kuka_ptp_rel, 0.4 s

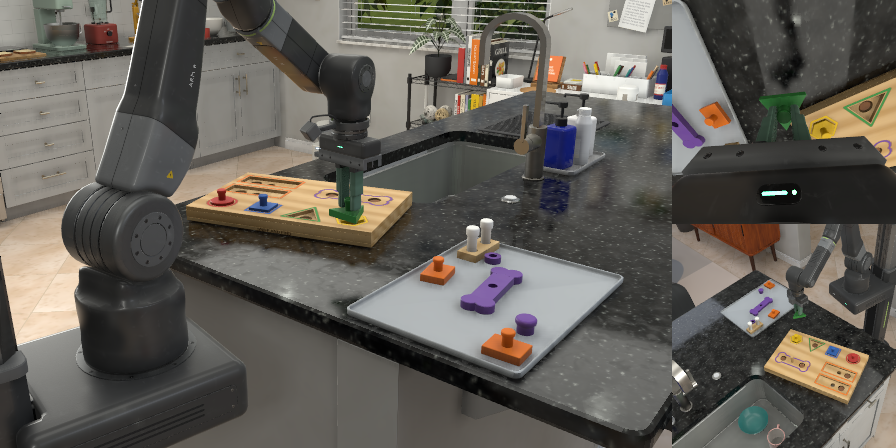R joints -18 31 93 0 55 11, 508 78 115, 0 0 -100, -13 99 0, 18. Torso joints 524. Base. Camera -248 -881 531, 56 75 -35, 80 -60 -1

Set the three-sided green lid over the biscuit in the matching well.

PTP_REL {A1 -10.10, A2 4.24, A3 -6.50, A4 0.04, A5 2.34, A6 -1.04}
GRIP(0.3)
